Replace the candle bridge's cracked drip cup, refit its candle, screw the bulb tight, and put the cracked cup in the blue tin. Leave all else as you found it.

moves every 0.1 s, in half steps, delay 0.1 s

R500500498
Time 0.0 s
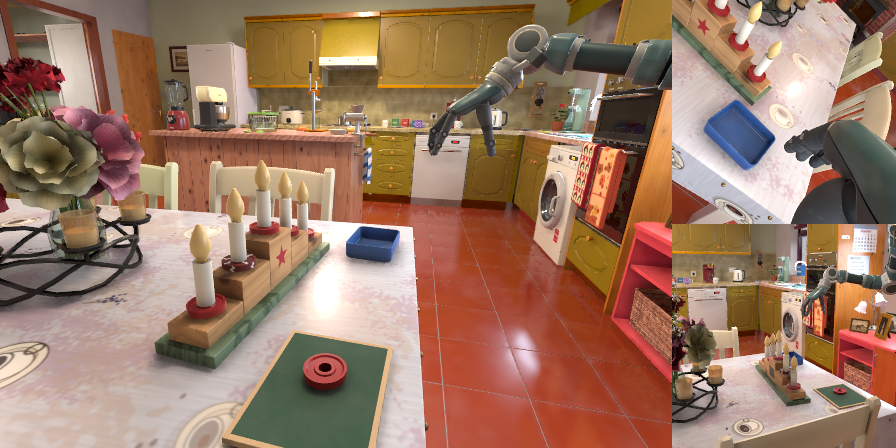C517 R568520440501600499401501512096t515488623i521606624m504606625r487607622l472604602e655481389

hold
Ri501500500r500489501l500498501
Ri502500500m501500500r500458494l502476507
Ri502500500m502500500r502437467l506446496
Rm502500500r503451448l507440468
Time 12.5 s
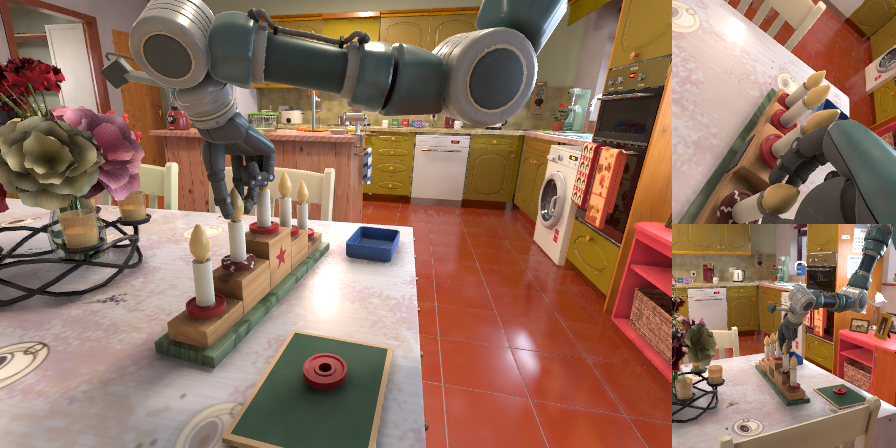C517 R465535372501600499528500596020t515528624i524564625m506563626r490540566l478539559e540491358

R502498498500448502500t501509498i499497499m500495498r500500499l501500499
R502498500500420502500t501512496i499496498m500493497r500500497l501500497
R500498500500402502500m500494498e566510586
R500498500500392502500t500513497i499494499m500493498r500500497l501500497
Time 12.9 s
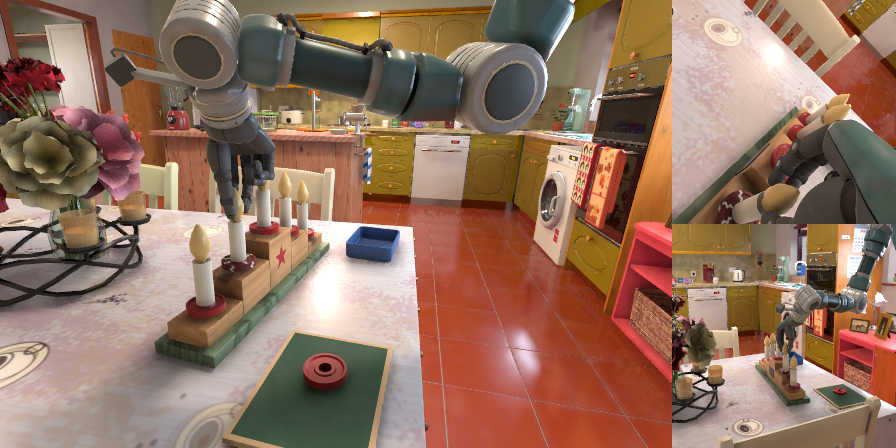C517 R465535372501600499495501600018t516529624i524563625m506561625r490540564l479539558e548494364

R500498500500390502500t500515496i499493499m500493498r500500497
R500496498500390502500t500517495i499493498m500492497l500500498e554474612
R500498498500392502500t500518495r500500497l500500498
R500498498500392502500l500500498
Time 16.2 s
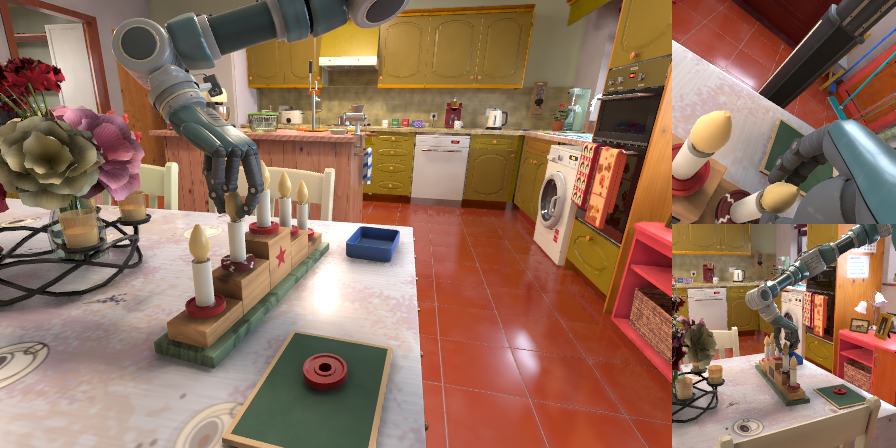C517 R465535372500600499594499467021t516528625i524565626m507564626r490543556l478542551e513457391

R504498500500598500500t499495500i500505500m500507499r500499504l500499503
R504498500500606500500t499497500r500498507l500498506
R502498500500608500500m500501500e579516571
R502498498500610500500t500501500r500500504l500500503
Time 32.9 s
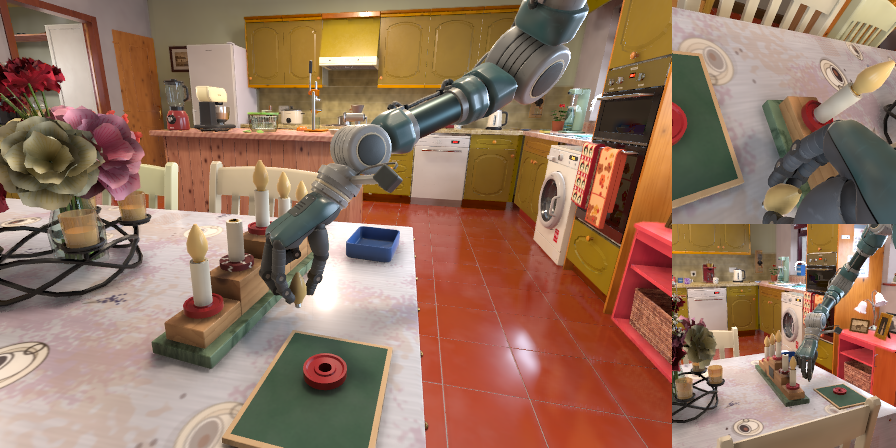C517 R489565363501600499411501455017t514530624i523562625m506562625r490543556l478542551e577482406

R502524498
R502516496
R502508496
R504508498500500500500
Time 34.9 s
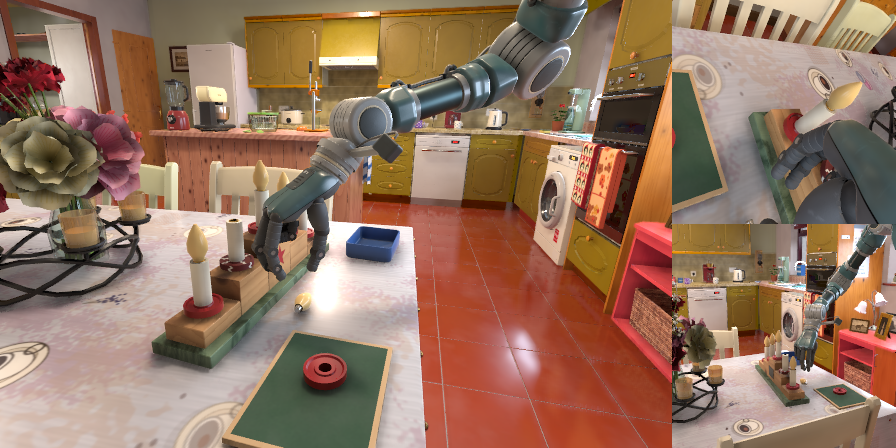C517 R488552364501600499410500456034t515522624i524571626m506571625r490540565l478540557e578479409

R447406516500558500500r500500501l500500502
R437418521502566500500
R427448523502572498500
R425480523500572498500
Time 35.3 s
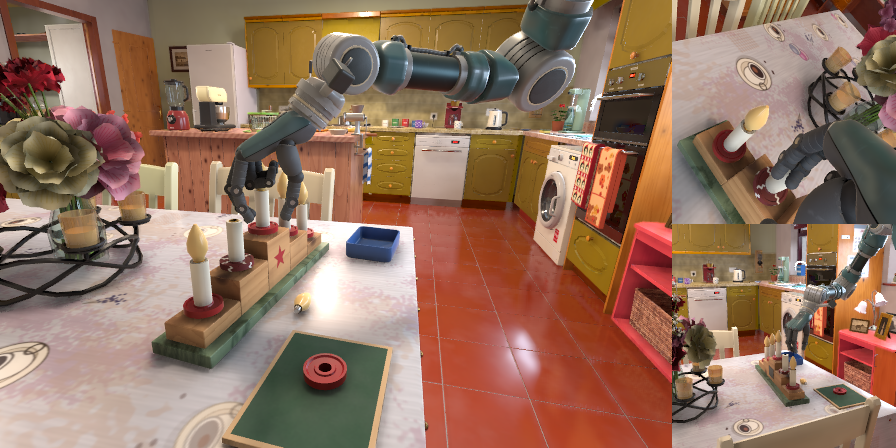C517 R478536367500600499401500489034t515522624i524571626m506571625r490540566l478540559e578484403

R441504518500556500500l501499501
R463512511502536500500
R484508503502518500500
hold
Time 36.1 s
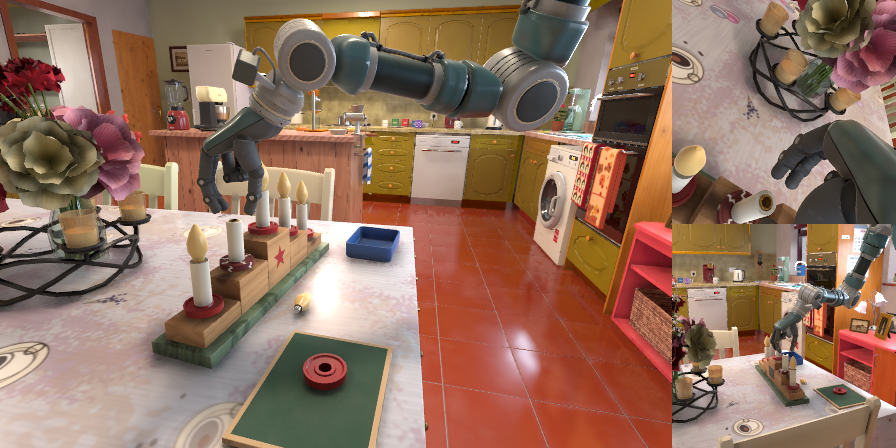C517 R465535372501600499405501531034t515522624i524571626m506571625r490540566l479539560e567492388

hold
R500500498
hold
R500498496
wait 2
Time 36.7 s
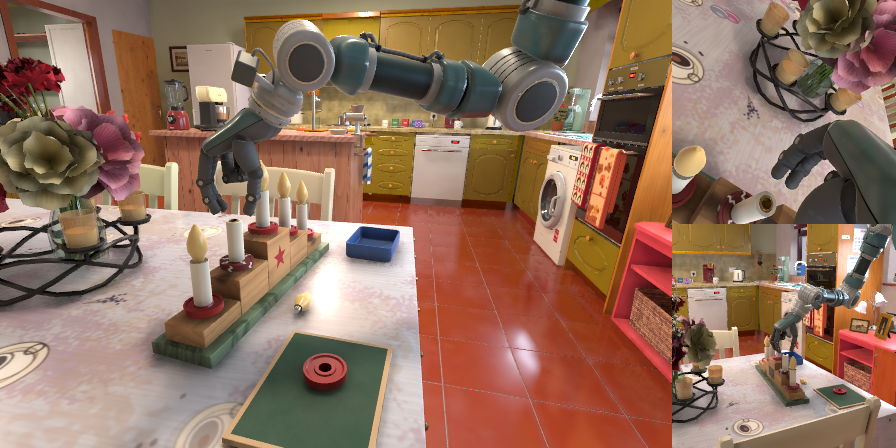C517 R465535372501600499405501531034t515522624i524571626m506571625r490540566l479539560e567492388

R502516498t500504500i500494500m500496500
R500532498
R500540498t500504500i500494500m500496500
R500534498t500504500i500494500m501496500
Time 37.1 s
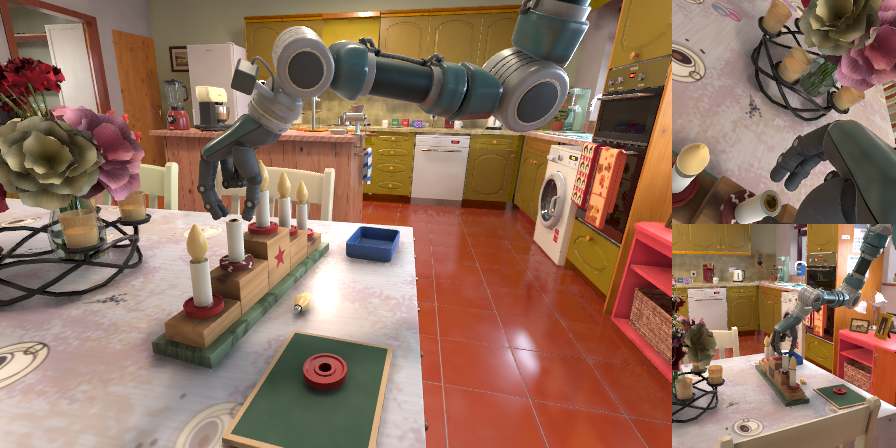C517 R465538372501600499405501531027t515525624i524567626m506568625r490540566l479539560e567492387

R502522498i500494500m501496500
Rt500504500i500494500m500495500
R502500498t500499500i500499499m500495500
Rm500495500
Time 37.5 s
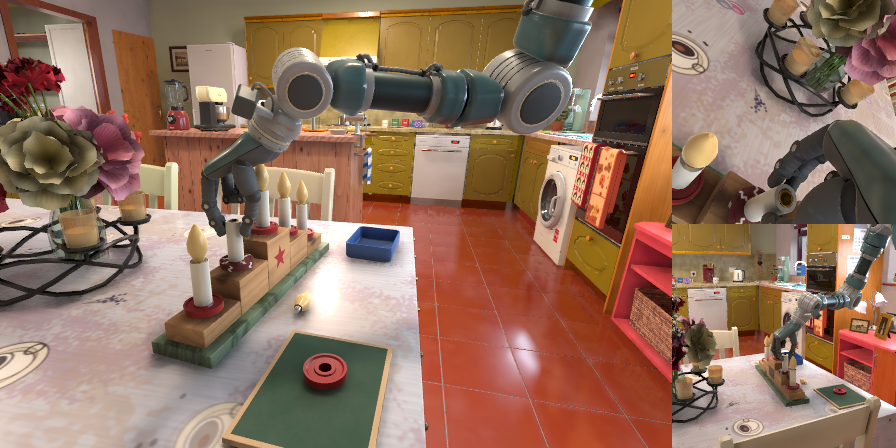C517 R464543372501600499405501531019t515528624i524561626m507563625r490540566l479539560e568493386

Rt500503499i500497499m500500499
Rt501510498i499494499m500499499r500500498l500500499
R502498498t500509498r500500497l500500497
R502488498t501509498m500497499r500500497l501500497
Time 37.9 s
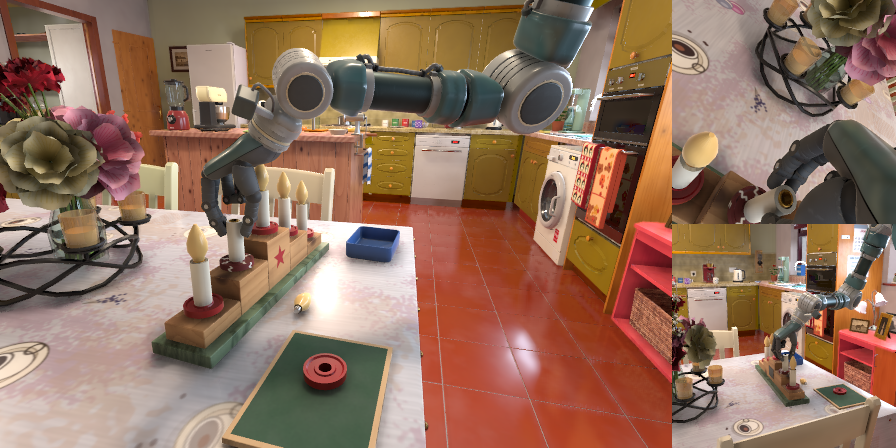C517 R464543372501600499405501531017t515528624i524560625m507561625r490540566l479539560e568493386

R502474498t501510498i499494499m499496499r500500497
R500456498i499494498m499496498r500500497l501501497
R502442500i499493498r500500497
R502432500t502510497m500496498r500500497l500500498
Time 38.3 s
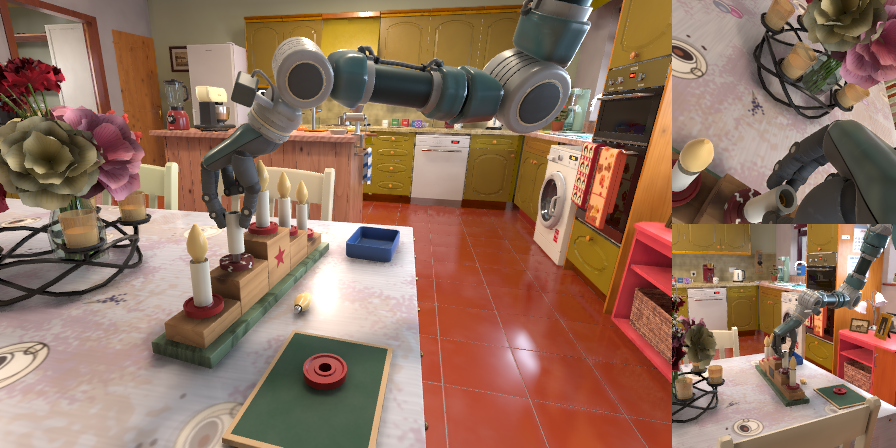C517 R464538372501600499405501531016t515529624i524560626m506561625r490540562l479539556e567493387

R504434498t502511497r500501497l500500498
R510448495l500500498e495492516
R522464492r500501498l500501498
R549486482t501511497i498493497
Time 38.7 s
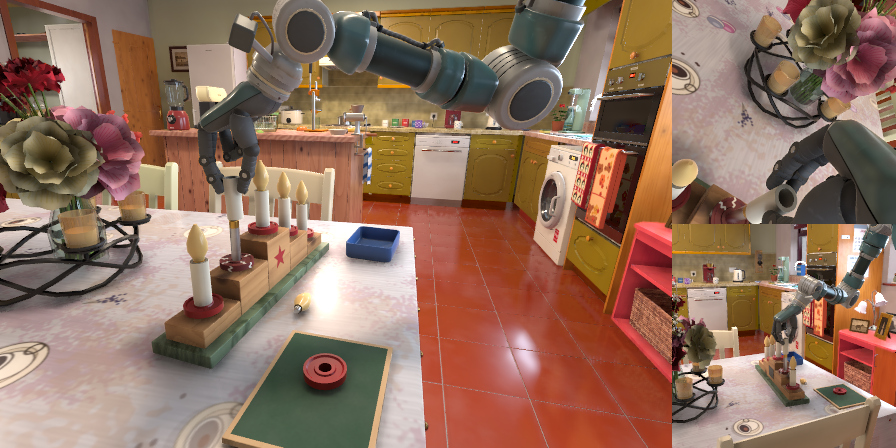C517 R465527372501600499405501531016t515529624i524559626m506561625r490541559l479540553e566491389

R572510475r499501498l500501499
R580542472t502512496i499492497m500495498l500501499
R574570475t502513497r500501499
R568588475r500502499
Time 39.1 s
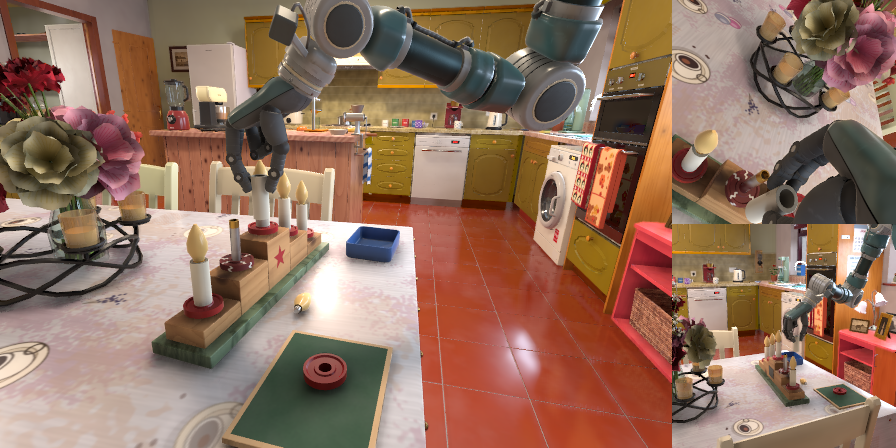C517 R475526368501600499405501531016t515529624i523559625m506561625r490542557l479541552e577492390

R565592477l500501500
R563590477t502513496e561498486
R559590480e553498484
R539580485e533500482
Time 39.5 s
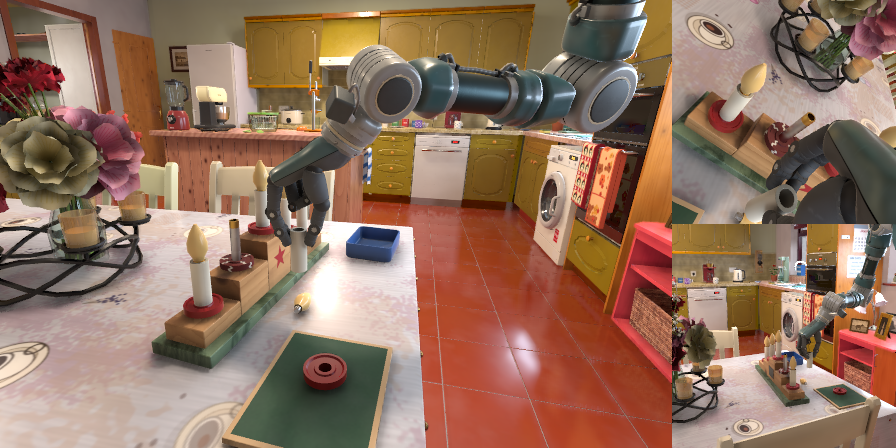C517 R490545363501600499405501531015t515530624i525559625m506561625r490543556l478542551e591492386

R518568493e513504483
R504550496e499504488
R500538498
R500526498i497491497
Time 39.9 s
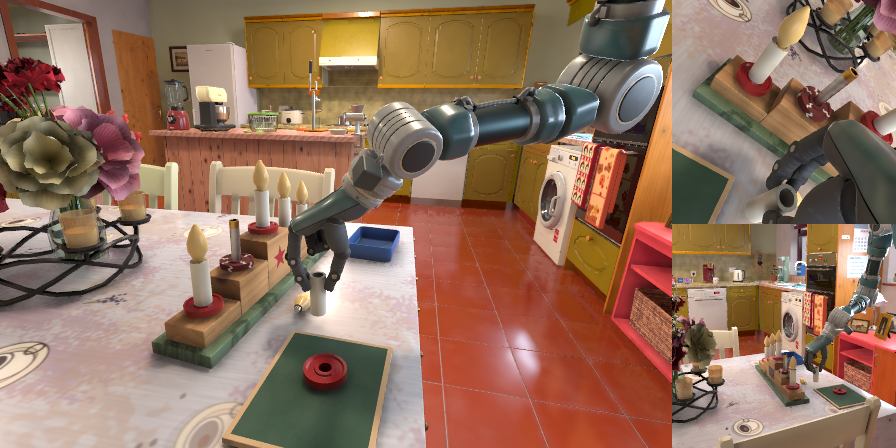C517 R496560361501600499405501531015t515530624i525559625m506561625r490543556l478542551e595493382

R500522498
R502512498
hold
hold
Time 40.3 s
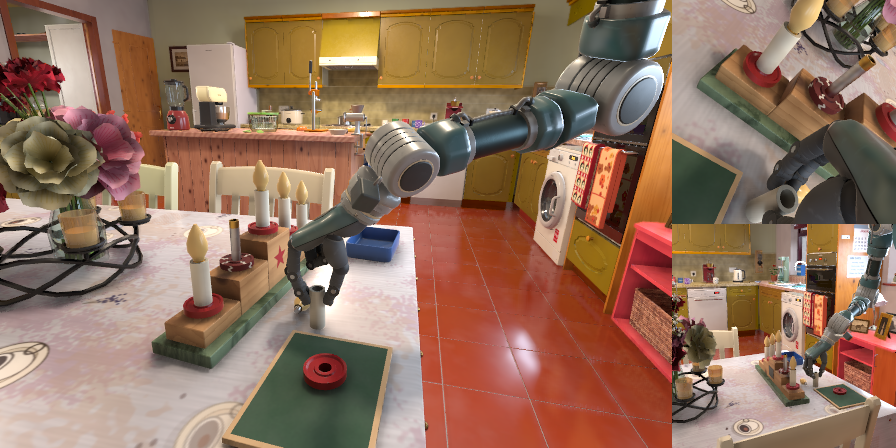C517 R495564361501600499405501531015t515530624i523559625m506561625r490543556l478542551e594494381

hold
Rt502510498i499493498m500496499
R500502498500502500500t501503499i500498499m500499499
Rt500499500i500501500m500501500
Rt500499500m500502500
R502502498500502500500t500499500i500502500m500502500
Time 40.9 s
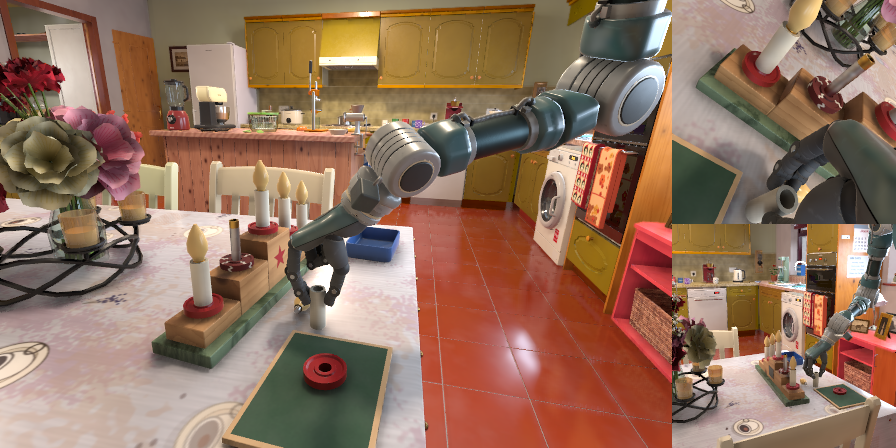C517 R496564361501600499405501532017t515528624i524560625m506561624r490543556l478542551e594494380

R502500498t500498500i500503500m500503500
R502494498502500500500t500495500i500508500m500506500r500499501l500499501
R500484498502496500500t500490500i500514500m500511501r500499502l500500503
R500474498t500485500i500517500m500515501r500498506l500499504
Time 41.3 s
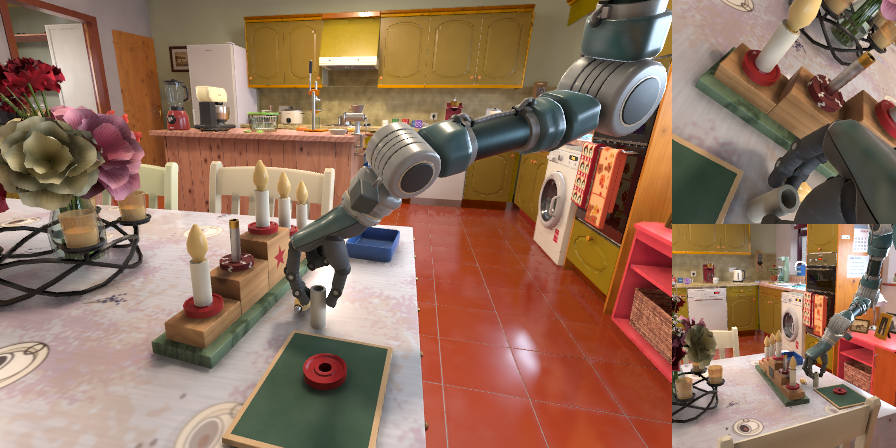C517 R496564361501600499405501533024t514525624i524564625m506565625r490543556l478542551e594494380

R500460500t501483500i500518500m500517500r500499504l501498506
R496434500t501482500i500517500m500518500r500498506
R488412503i500513500m500514500r500499505l500500502
R463404511t500494500r500499503l500500502e468494532
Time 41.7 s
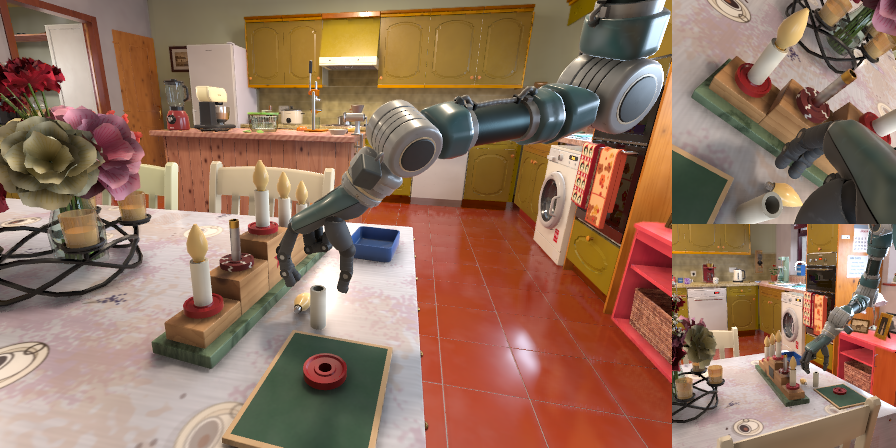C517 R495556361501600500405501531065t515506624i524586626m506586625r490541562l478540557e595493383

R439410518r500500502
R420420526500500500500l501499502
R414432526l501499501
R410458526
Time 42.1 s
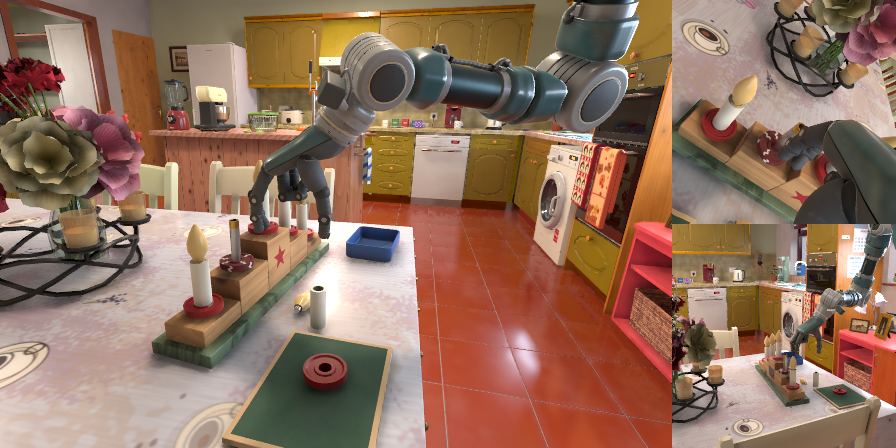C517 R484538365501600500405501531078t515500624i524593626m506594625r490540566l478540559e585492388

R414486526
R433506519
R459510511
R484506503
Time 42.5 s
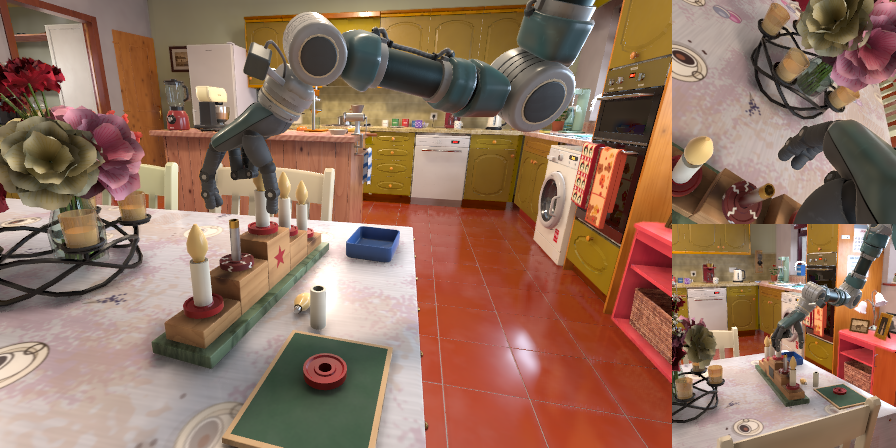C517 R468533371501600500405501531078t515500624i524593626m506594625r490540566l479539560e569492388

hold
hold
R502500498
hold
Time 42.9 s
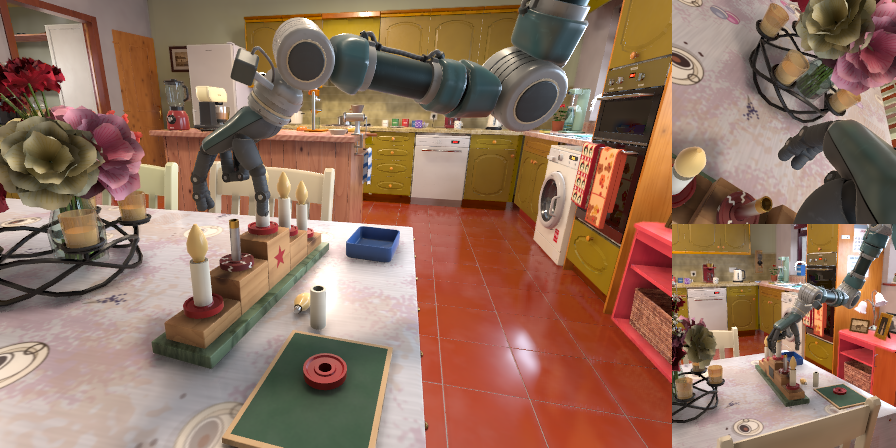C517 R465534372501600500405501531078t515500624i524593626m506594625r490540566l479539560e567492388

R502506498t500505500i500496500m500495500
R502516498
R502528498t500505500i500496500m500495500
R500538498t500505500i500496500m500495500
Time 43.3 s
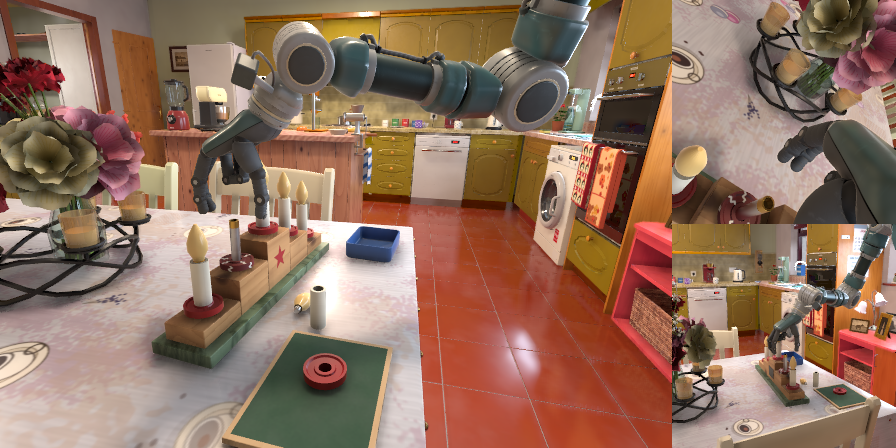C517 R465536372501600500405501531072t515504624i524590626m506590625r490540566l479539560e567492387

R500546498t500505500i500496500m500495500
R502550498t500504500i500496500m500495500
R502548498t500504500i500495500m500495500
R502548498t500504500i500495500m500495500
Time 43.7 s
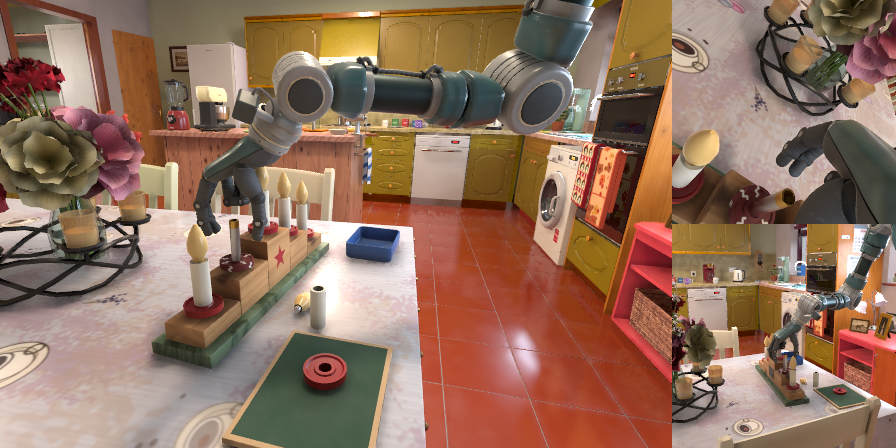C517 R464545372501600500405501531061t515509624i524586626m506584625r490540566l479539560e568493385

R500544498t500504500i500495500m500495500
R500536498t500504500i500495500m500495500
R500522498t500504500i500495500m500495500
Rt500499500i500495500m500495500
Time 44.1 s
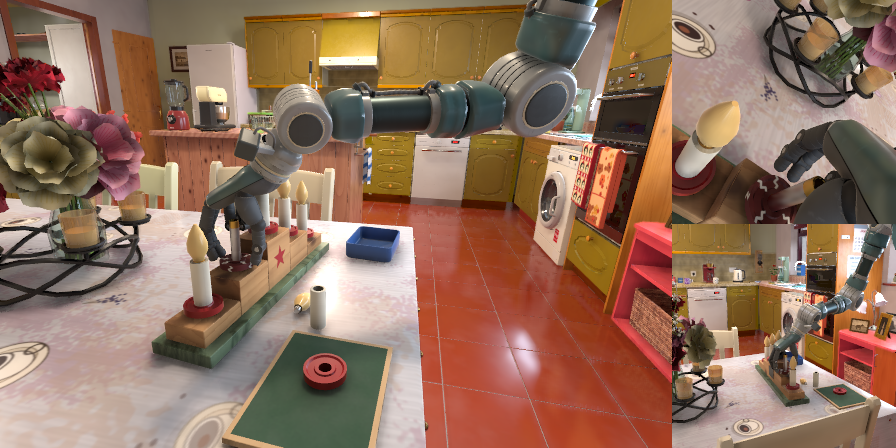C517 R464554372501600500405501531050t515513624i524579626m506578626r490540566l479539560e567494383

R502500498i500495500m500495500
Ri500495500m500495500
Ri500494500m500500499
Ri500494500m500501500
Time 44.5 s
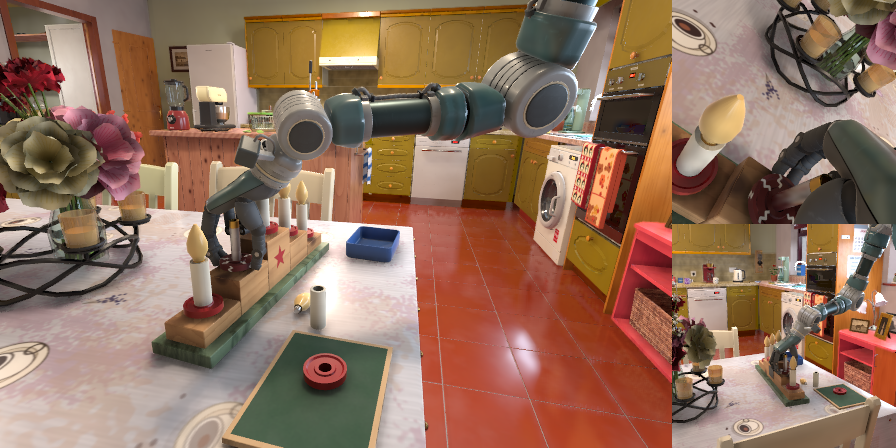C517 R464555372501600500405501531046t515512624i524574626m506573626r490540566l479539560e567494383

Rt500506499i500498499m500497499l500500499
R504492498t501513499i499496499m500494499r500500497l500500498e499496510
R502478498t501517498i499493498m500492498l501500497
R500456498t501514498i499491498r500500497
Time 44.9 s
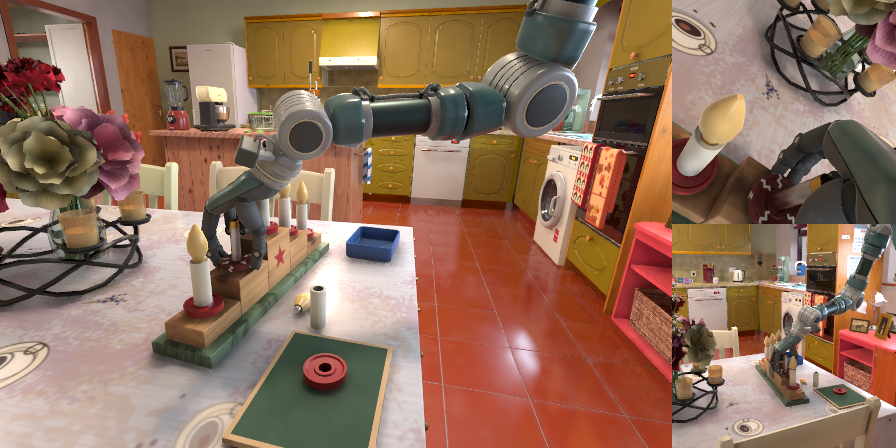C517 R464555372501600500405501531044t515514624i524573626m506573625r490540565l479539559e567494383

R502436498t501515498i499490498m500491498r500500497l501501497
R502424498r500500497
R502422500r500500497l500500498
R506432498r500500497l500500498
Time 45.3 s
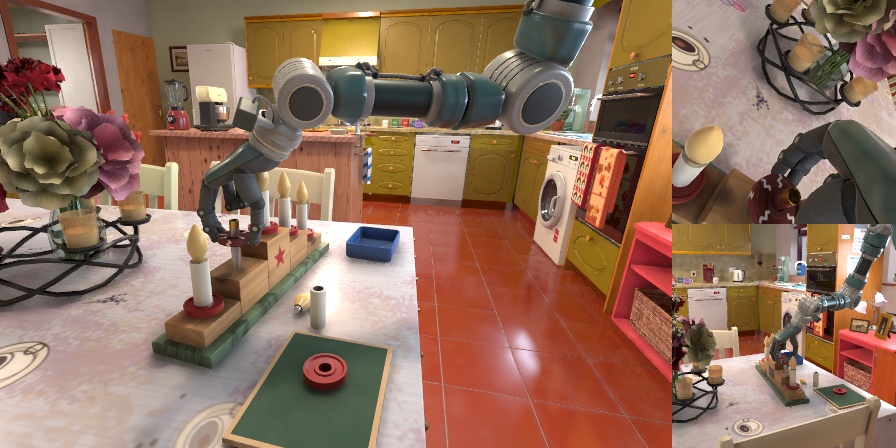C517 R464544372501600500405501531043t515514624i524572625m506572625r490540561l479540555e568493386

R516450493
R537472487r500501498l500501498
R567490483
R585514490e578496519
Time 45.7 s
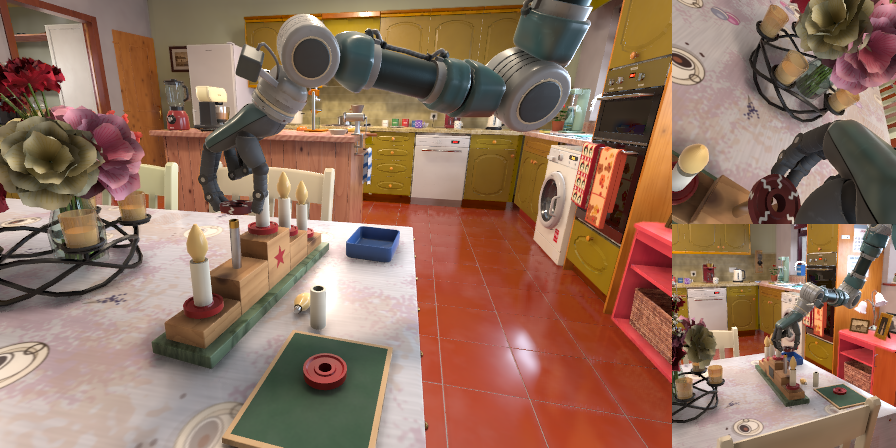C517 R467533371501600500405501531043t515514624i524571625m506572625r491540558l479540553e569492388

R591538510i499492498r499501499l500501499
R586558530
R577568545
R572572551r500501499
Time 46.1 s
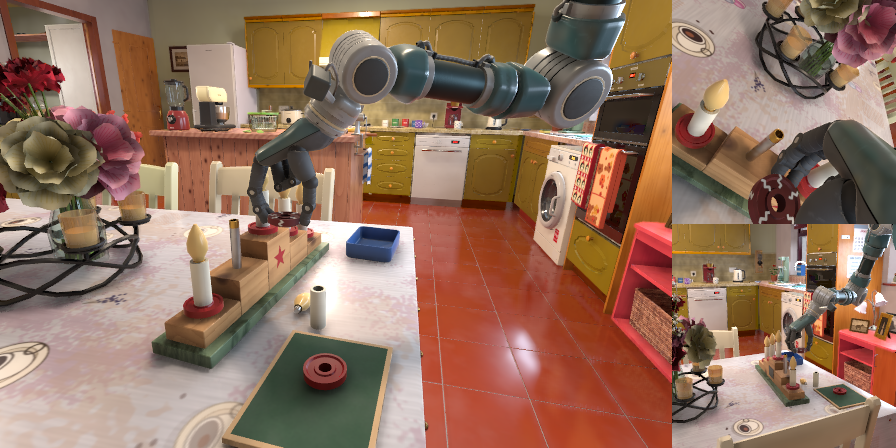C517 R485539372501600500405501531043t515514624i524571625m506572625r490541557l478541552e586490392

R572574551
R570572549
R568572547
R551570536
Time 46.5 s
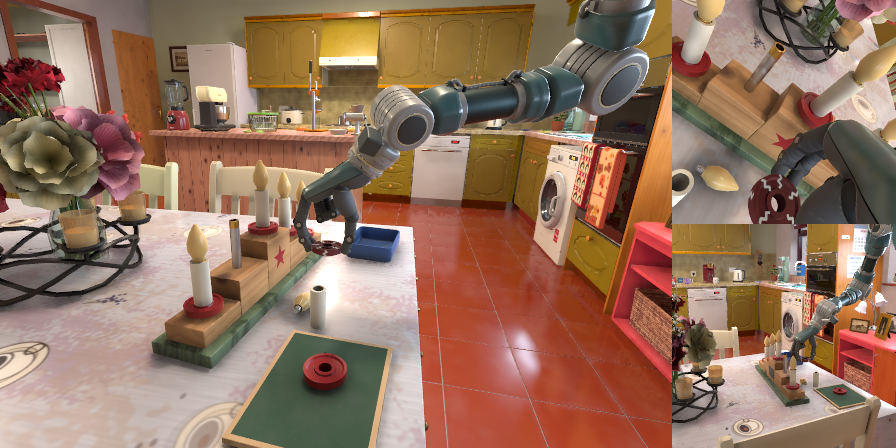C517 R500554383501600499405501531043t515514624i524571625m506572625r490542556l478541551e600485395

R529566520
R508556505
R502544498
R500532498
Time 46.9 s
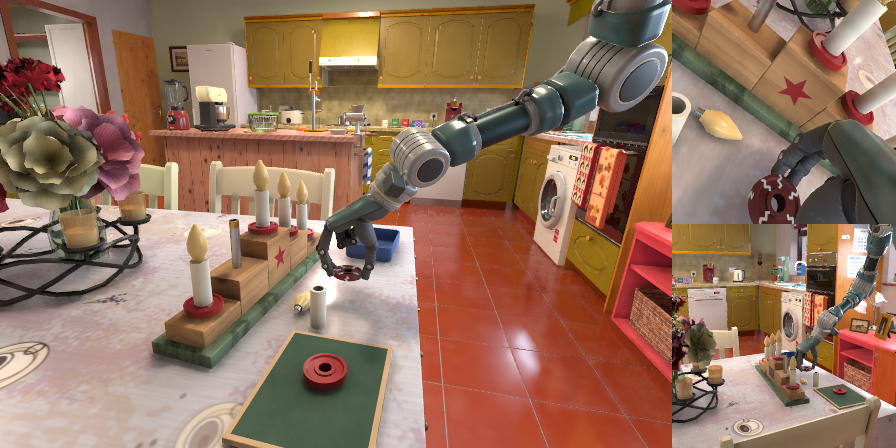C517 R507568388501600499405501531043t515514624i524571625m506572625r490542556l478541551e604485394

R500524498
R500516498
R502508498
hold
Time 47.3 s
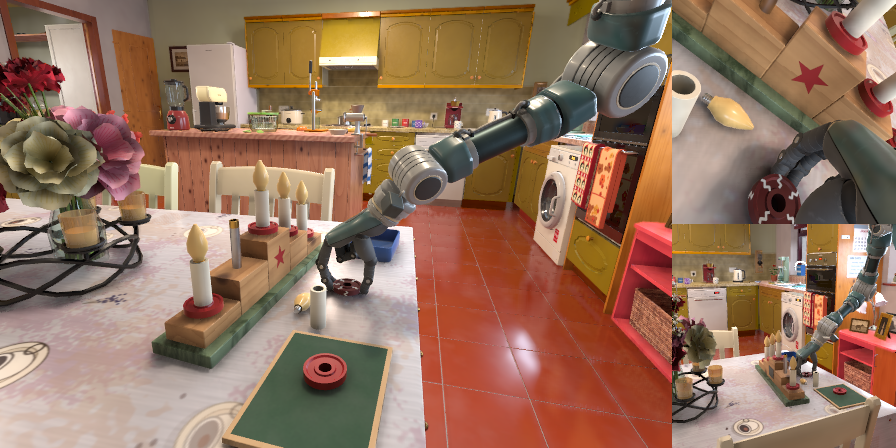C517 R507573388501600499405501531043t515514624i524571625m506572625r490542556l478541551e602487391

hold
Rt500508499i499496499m500496499
Rt500501500i500499500m500499500
R502502498500502500500t500499500i500501500m500501500
R502500498t500499500i500502500m500502500
R502490498t500499500i500503500m500503500
R502476498500498500500t500498500i500503500m500503500e504486522
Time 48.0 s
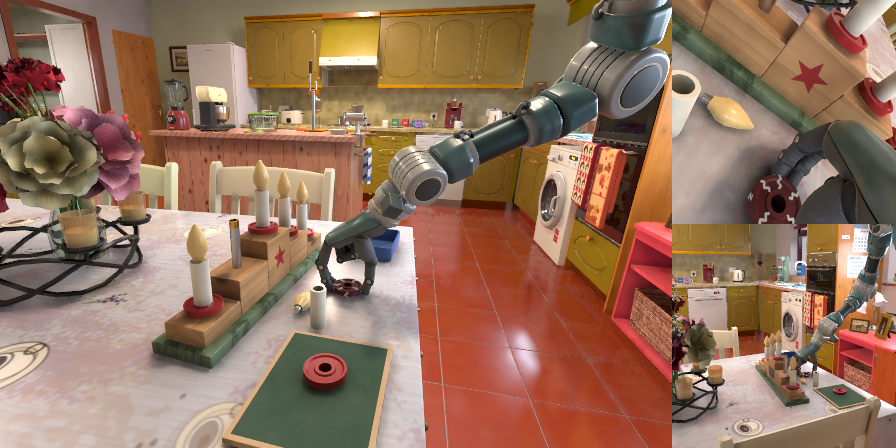C517 R507573388501600499405501532046t515511624i524573625m506572625r490542556l478541551e602487391

R500450498t500493500i500511500m500512500r500499504l500499502
R499430492t500495500l501497503
R496432466t500499500r500497504l500498505
R493448436t500502500i500503500r500499505
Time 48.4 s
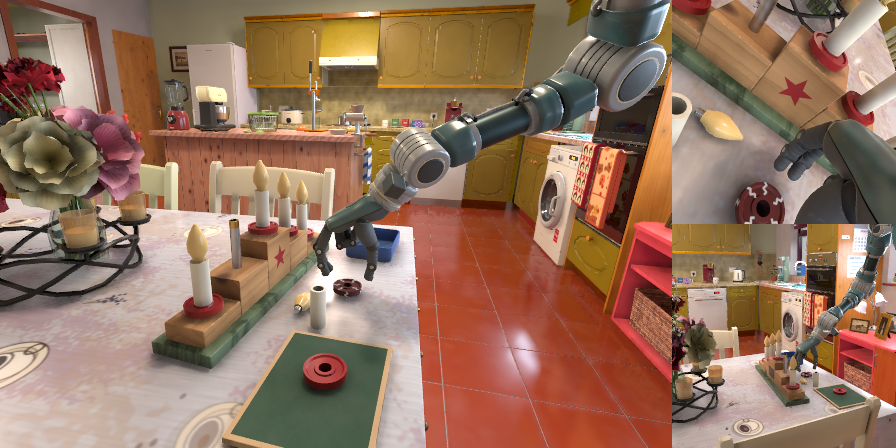C517 R507565388500600499405501531061t515506624i524582625m506583625r490541559l478540553e604484395

R488464411l501500503
R485472397r500501503l501500502
R484478389r500500502e486534439
R486478389r500500502l500500502
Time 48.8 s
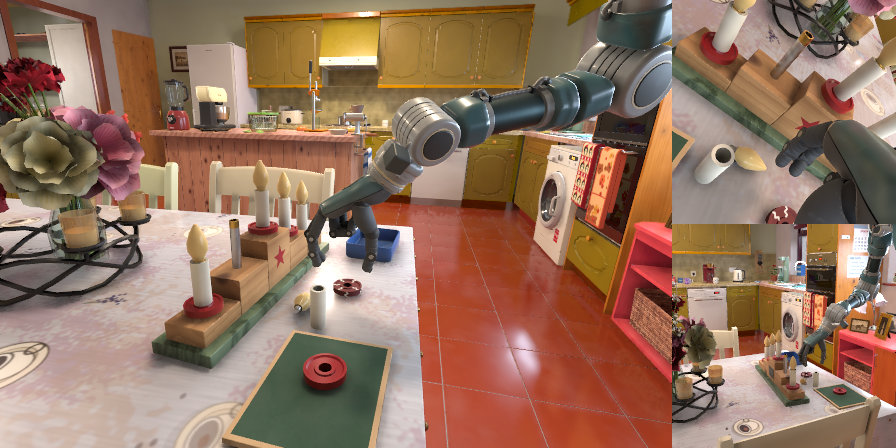C517 R504556372501600499405501531062t515508624i524585625m506585625r490540564l479539558e605488387

R486478391
R486482391
R486500393e475524430
R487520401e463518457
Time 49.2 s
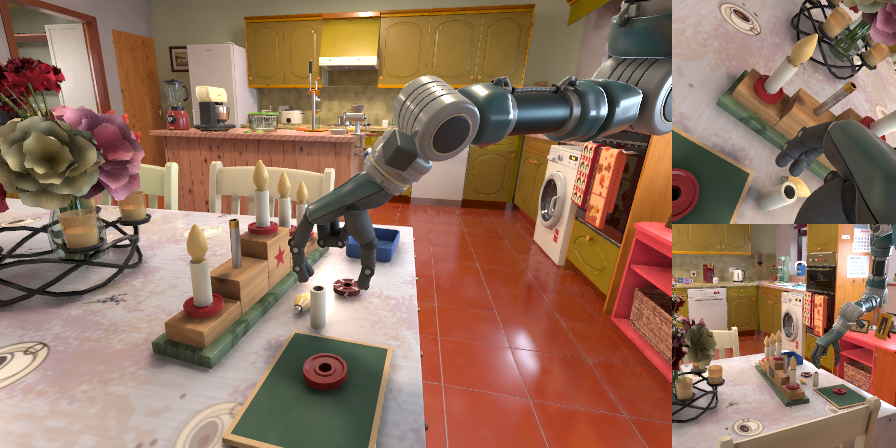C517 R501552349500600499405501531062t515508624i524585625m506585625r490540566l479539559e601494372

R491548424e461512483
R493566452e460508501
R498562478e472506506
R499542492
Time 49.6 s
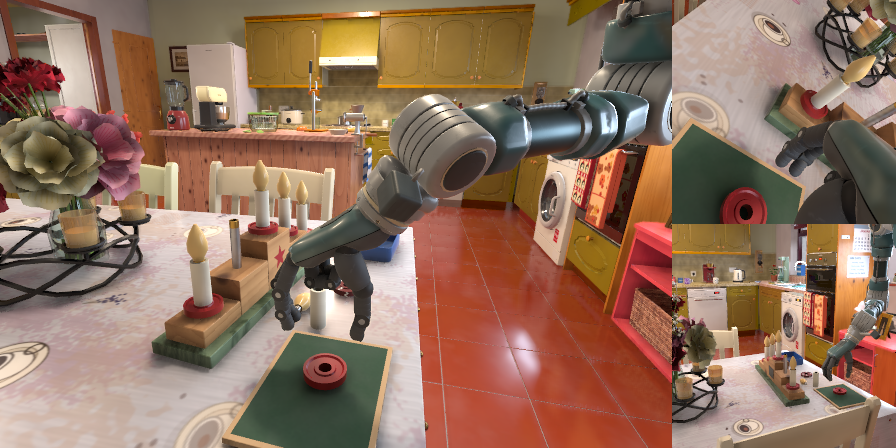C517 R499558334501600500405501531062t515508624i524585625m506585625r490540566l479539560e593497366

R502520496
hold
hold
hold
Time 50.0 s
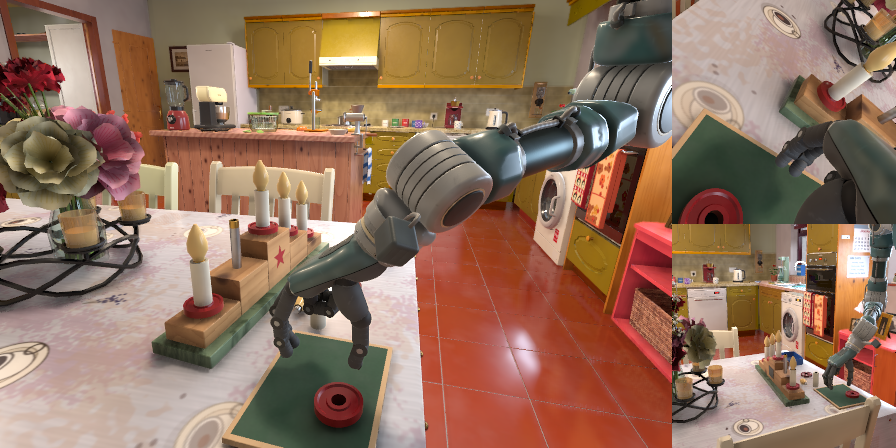C517 R499566333500600499405501531062t515508624i524585625m506585625r490540566l479539560e592498366

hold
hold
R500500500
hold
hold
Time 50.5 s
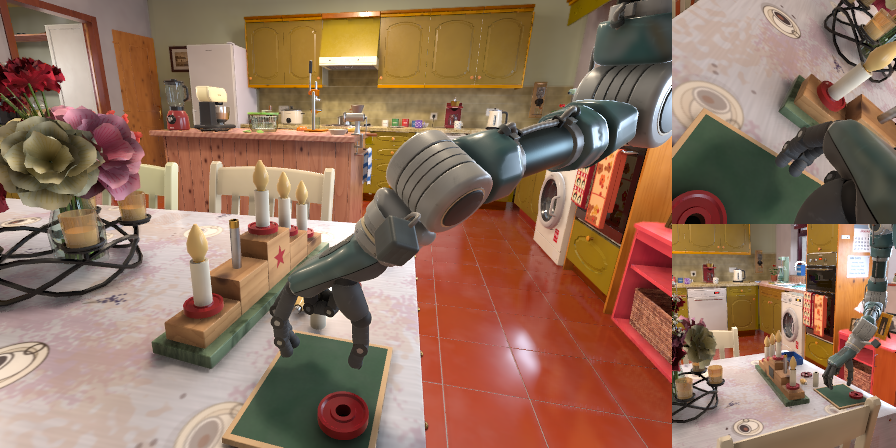C517 R499566333500600499405501531062t515508624i524585625m506585625r490540566l479539560e592498366

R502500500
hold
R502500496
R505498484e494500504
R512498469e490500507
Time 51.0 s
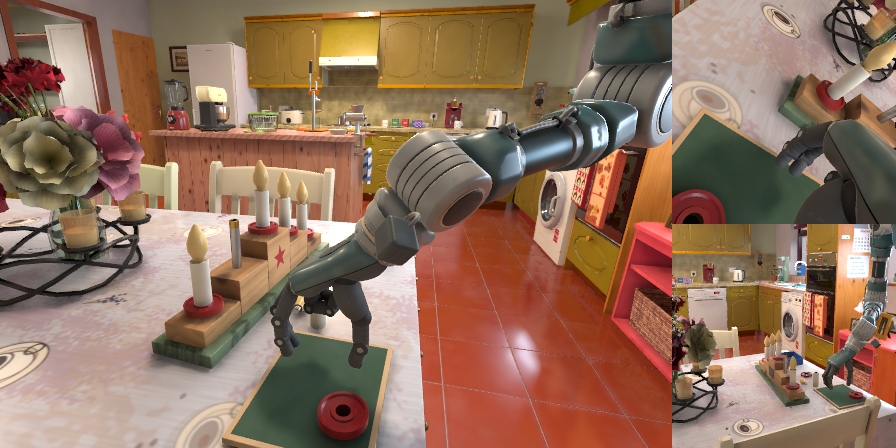C517 R499566333500600499405501531062t515508624i524585625m506585625r490540566l479539560e592498367

R522500448e492502497
R529500432e491502489
R528500436e493504484
R519500457
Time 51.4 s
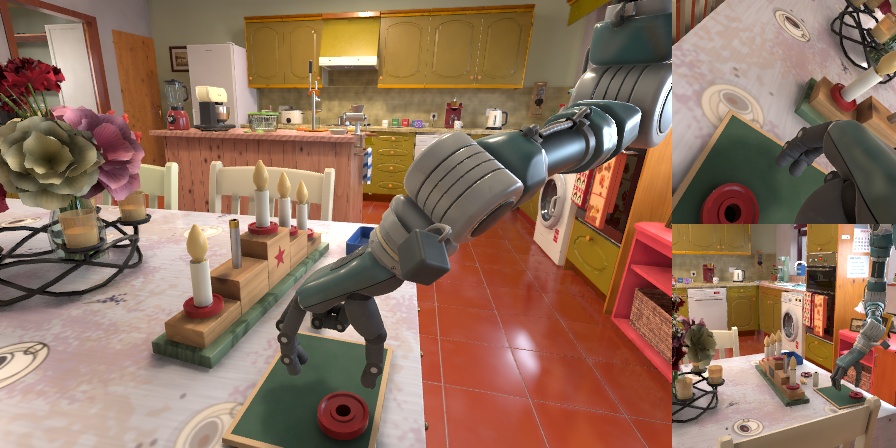C517 R502566326500600499405501531062t515508624i524585625m506585625r490540566l479539560e590498366

R509500479
hold
R502500498
hold
